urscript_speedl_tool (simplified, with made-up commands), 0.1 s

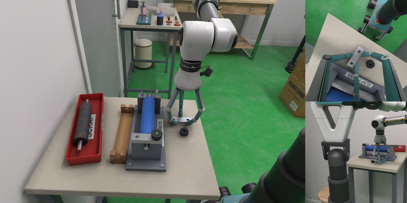R 116 455 499, 0 100 0, 0 0 -100, 32, tips 0 -19 200, 20 13 199, -20 13 200. Camera 468, 2 60 80, 100 -3 0

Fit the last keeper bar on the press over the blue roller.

speedl(in_tool([0.002, 0.000, -0.157, 0.00, 0.00, 0.00]), a=5)
rq_move(230)
set_thumb([0.000, 0.000, 0.000])
set_index([0.000, 0.000, 0.000])
set_middle([0.000, 0.000, 0.000])
